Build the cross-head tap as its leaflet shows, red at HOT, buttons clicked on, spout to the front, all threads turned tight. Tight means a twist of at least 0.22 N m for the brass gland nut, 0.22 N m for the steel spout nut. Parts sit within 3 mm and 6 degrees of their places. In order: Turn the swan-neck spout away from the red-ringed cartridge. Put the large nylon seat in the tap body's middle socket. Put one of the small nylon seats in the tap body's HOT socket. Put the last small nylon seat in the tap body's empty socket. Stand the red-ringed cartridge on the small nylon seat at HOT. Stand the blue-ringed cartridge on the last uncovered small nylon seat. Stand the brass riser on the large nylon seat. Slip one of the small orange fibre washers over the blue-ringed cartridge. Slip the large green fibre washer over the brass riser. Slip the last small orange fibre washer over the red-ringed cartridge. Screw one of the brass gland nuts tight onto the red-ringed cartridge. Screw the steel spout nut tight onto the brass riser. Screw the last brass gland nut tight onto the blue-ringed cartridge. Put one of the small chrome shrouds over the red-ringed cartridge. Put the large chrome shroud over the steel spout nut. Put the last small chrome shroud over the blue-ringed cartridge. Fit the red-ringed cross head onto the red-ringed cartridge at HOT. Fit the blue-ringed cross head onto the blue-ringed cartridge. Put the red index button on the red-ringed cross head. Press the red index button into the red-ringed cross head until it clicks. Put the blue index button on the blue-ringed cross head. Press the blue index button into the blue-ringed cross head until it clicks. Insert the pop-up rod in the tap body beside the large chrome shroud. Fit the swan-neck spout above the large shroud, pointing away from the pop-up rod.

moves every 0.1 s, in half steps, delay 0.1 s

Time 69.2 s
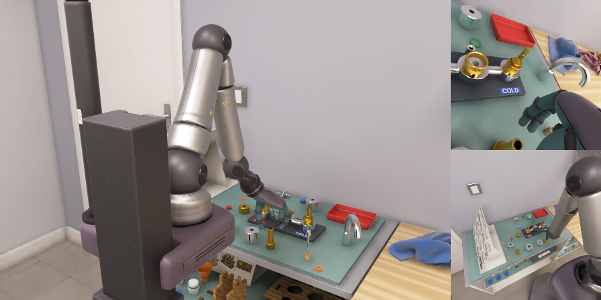C519 R534659539500600500599500517044t515518625i523577625m506577626r490540566l479539559e491521526

hold
hold
R501518497
R501536497
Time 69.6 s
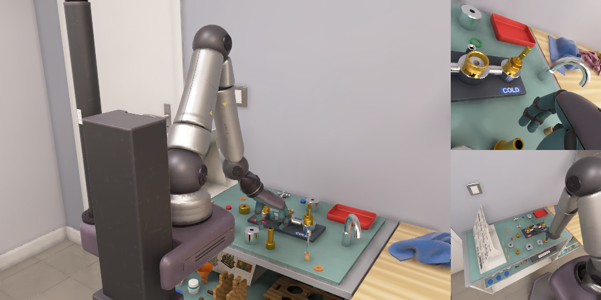C519 R533659539500600500599500517044t515518625i523577625m506577626r490540566l479539559e491521526

R501558497
R502566499t500507500i500495500m500494500
R501564497
R501554497t500506500i500495500m500494500
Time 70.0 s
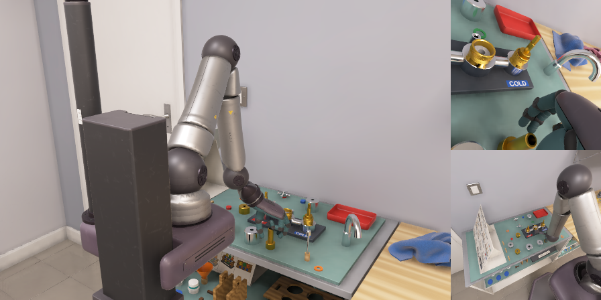C519 R534668539500600499599500517037t515521625i523574625m506573626r490540566l479539559e496528532

R501536497t500505500i500495500m500494500
Rt500504500i500495500m500494500
Rt500499500i500495500m500494500
R501502497i500495500m500497500
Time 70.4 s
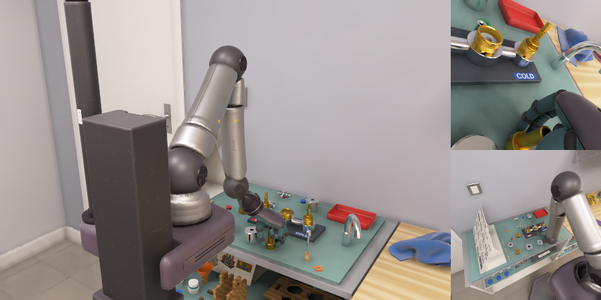C519 R534674539500600500599500517027t515525625i523567625m506566626r490540566l479539559e501535537

Ri500495500m500500499
Rt500503500i500499500m500498499
Rt500509498i500497498m500495498r500501499
Rt501512497i499495498m500493498r500500497l500500497
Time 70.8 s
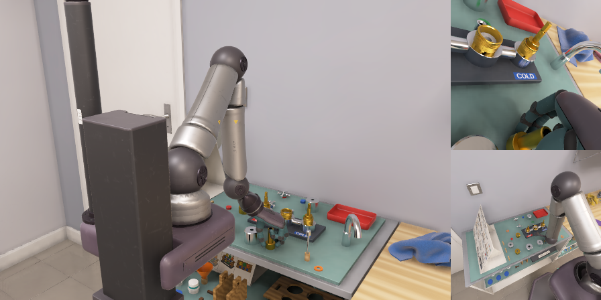C519 R534674539500600500599500517026t515524625i524565626m506565625r490540566l479539559e501535537

Rl501500497
Rr500500497
R499496498t501511498i499494499r500500497l501501497
R499492498r500500497
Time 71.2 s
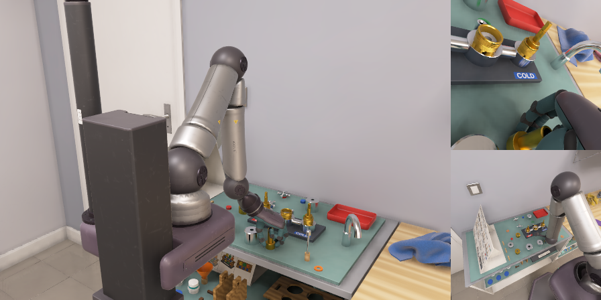C519 R534674539500600500599500517024t515526624i524565625m506564625r490540563l480539556e502536537

R502478504m500493498r500500497l500500498
R508458512t501512497r500500497l500500498
R519444535500498500500l500500498
R535438567500496500500t500513497r499501498l500501498
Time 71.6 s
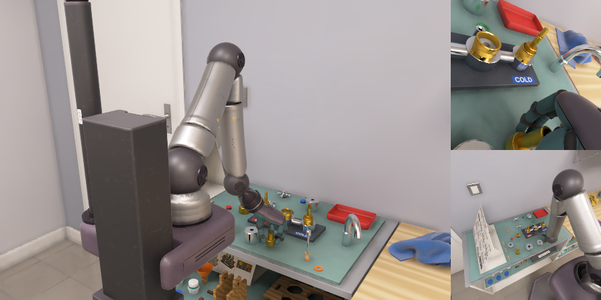C519 R534671540500600500599500517024t515525624i523564626m507564626r491540559l479540553e500533536

R549442596500494500500t500514497i499494498m499493497
R557444612500492500500t501515496i499493498m499492497l500501499e433488508
R559446616500492500500r500501499l500501499e432502520
R556446615502490499500e467502510
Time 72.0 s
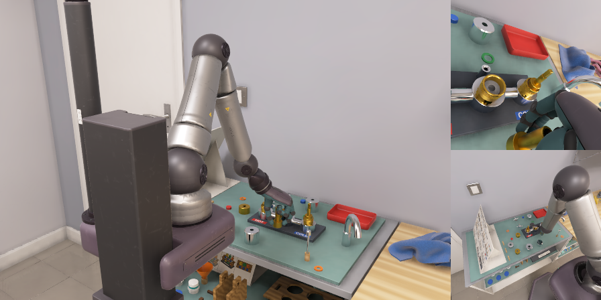C519 R542662555500600499598500520023t515526624i523564625m506564626r490541557l479541551e490527534

R548456603
R539480579502492499500r500502499
R526502549
R514510524
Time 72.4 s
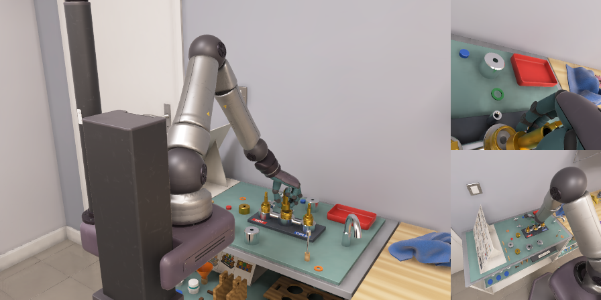C519 R550656572500600500597500524023t515526624i523564625m506564626r490542556l478541551e487528535

hold
hold
hold
R499512498
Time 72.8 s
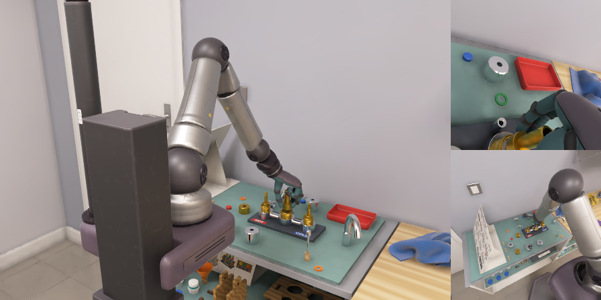C519 R551657574500600500597500525023t515526624i523564625m506564626r490543556l478541551e489530536

R499526498t500511498i500495499m500494498
R500526496t500504499i500498499m500498499
R500518496t500499500i500501500m500501500
R501506497t501497500i500504500m500503500
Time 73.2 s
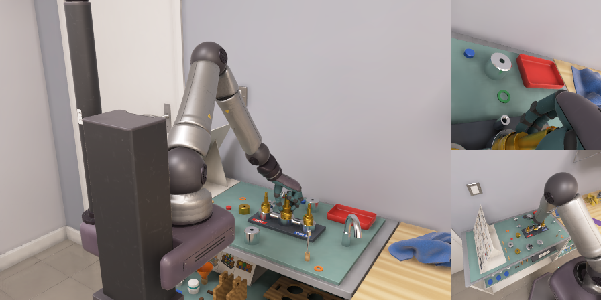C519 R551661574501600500597500525025t514524625i524564625m506564626r490543556l478541551e488532539

Rt500496500i500505500m500505500
Rt500492500i500509500m500512500r500500503l500500503
Rt500496500m500513500r500499504l500499503
Rt500499500m500506500r500498507l501498506
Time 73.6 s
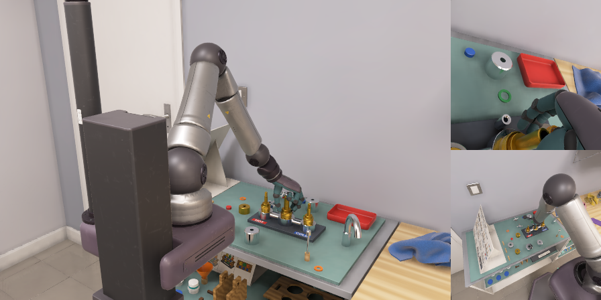C519 R551661574500600500597500525040t515518625i524573625m506573625r490543558l478541552e488533540

Ri500501500m501500500r500499504l500499504
R498488496m500498500r500501503l500500503
R499470498r500500502l500500502
R501446497m500499500
